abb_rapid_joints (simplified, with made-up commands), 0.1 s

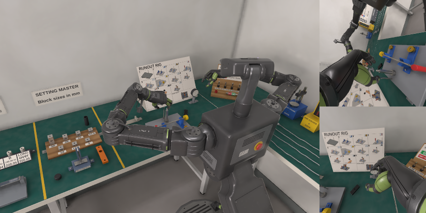R joints 103 75 -92 118 78 -49 80, 501 -228 202, 17 62 -76, 96 -27 0, 33, tips 15 14 124, 15 80 126, 6 43 74, -10 40 66, -21 39 59. L joints 89 55 -83 100 138 -61 -97, 450 110 154, 31 -44 -84, 55 81 -22, 44, tips 15 -17 124, 24 -76 126, 6 -76 126, -10 -40 66, -21 -39 59. Torso joints 368. Base. Camera -450 653 882, 71 -41 -57, -49 -87 2
T_ROB_R: MoveAbsJ [102.9,74.7,-91.5,118.4,77.9,-48.9,80.1], v10, fine, tool0;
T_ROB_R: g_MoveTo 32.6;
T_ROB_R: Set_thumb [14.8,13.8,124.1];
T_ROB_R: Set_index [15.2,79.5,125.6];
T_ROB_R: Set_middle [6.5,43.3,74.0];
T_ROB_R: Set_ring [-9.6,40.0,65.8];
T_ROB_R: Set_little [-21.0,38.6,59.1];
T_ROB_L: MoveAbsJ [88.7,55.1,-83.2,100.4,137.9,-61.4,-96.7], v10, fine, tool0;
T_ROB_L: g_MoveTo 43.9;
T_ROB_L: Set_thumb [15.3,-17.2,124.3];
T_ROB_L: Set_index [23.8,-76.0,125.8];
T_ROB_L: Set_middle [6.0,-76.2,125.6];
T_ROB_L: Set_ring [-9.8,-39.6,65.6];
T_ROB_L: Set_little [-21.0,-38.8,59.3];
Set_torso [367.9];
Set_base [0.0,0.0,0.0];

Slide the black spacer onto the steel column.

T_ROB_R: g_MoveTo 32.9;
T_ROB_R: Set_thumb [14.7,13.9,124.1];
T_ROB_R: Set_index [15.2,79.9,125.5];
T_ROB_R: Set_middle [6.5,43.3,74.1];
T_ROB_R: Set_ring [-9.7,39.9,65.8];
T_ROB_R: Set_little [-20.7,38.6,59.1];
T_ROB_L: MoveAbsJ [88.6,59.8,-83.9,100.4,137.1,-58.0,-88.0], v300, fine, tool0;
T_ROB_L: g_MoveTo 44.2;
T_ROB_L: Set_thumb [15.5,-17.1,125.1];
T_ROB_L: Set_index [23.8,-76.4,125.9];
T_ROB_L: Set_middle [6.0,-76.3,125.5];
T_ROB_L: Set_ring [-9.8,-39.7,64.9];
T_ROB_L: Set_little [-20.7,-38.6,59.2];
Set_base [0.1,0.0,0.0];
